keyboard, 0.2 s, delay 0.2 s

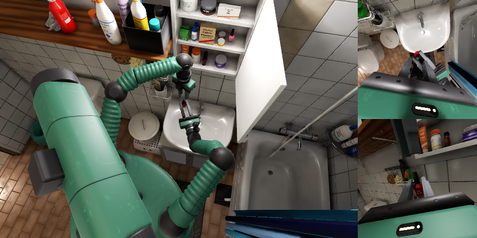R 6 1022 579, -24 -5 97, 97 0 24, 25. L 5 935 583, 0 100 0, 77 0 -63, 32. Base. Camera 2321, -2 91 42, 100 2 0

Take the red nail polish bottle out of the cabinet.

R> x25 L> f6
